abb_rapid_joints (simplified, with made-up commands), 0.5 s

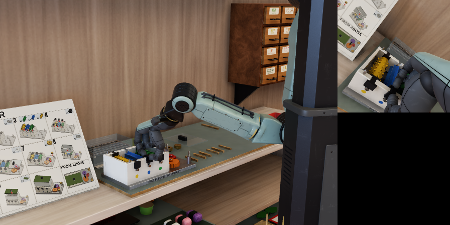R joints -82 -3 116 -31 -85 45, 240 433 88, 7 4 -100, 85 52 8, 7, tips 22 37 129, 24 72 131, 8 54 76, -13 52 67. Torso joints 701. Base. Camera -1117 628 579, 95 -18 -24, -19 -98 1
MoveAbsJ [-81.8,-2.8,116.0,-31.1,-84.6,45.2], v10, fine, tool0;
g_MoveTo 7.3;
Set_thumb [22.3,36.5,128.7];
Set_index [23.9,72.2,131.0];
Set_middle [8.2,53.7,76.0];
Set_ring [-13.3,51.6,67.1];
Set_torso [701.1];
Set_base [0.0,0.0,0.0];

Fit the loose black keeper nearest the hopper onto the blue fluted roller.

MoveAbsJ [-81.8,-3.0,115.5,-31.1,-83.9,45.5], v10, fine, tool0;
g_MoveTo 6.3;
Set_index [23.9,72.1,130.8];
Set_middle [8.2,53.4,76.0];
Set_ring [-13.3,51.7,67.2];
